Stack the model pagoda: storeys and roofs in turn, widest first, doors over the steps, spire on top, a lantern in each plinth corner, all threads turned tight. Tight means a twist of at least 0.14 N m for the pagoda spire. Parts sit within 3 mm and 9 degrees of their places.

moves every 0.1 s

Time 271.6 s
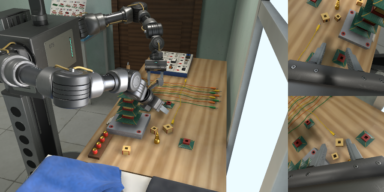C531 R523659488554573542562500421052e450589410 L515654539495578437400500508052e493584638

R524546515497512504500 L499498504
R519536512498510503500
R513526508498508503500
R506513504
hold
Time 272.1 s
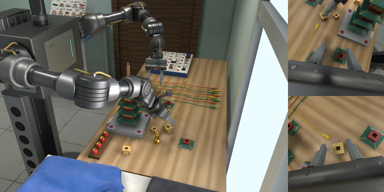C531 R531676493554578531549500413052e459599424 L514654540493577437401500511052e492584639

R500500500
hold
hold
hold
R500512500
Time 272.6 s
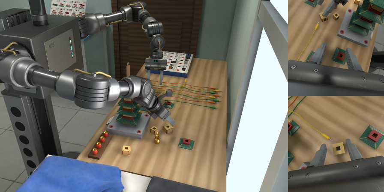C531 R531676493555578531549500413052e459599424 L514654540493577437401500511052e492584639

R499524499
R499530499e500518502
R500524499e500513502
R500515500
hold
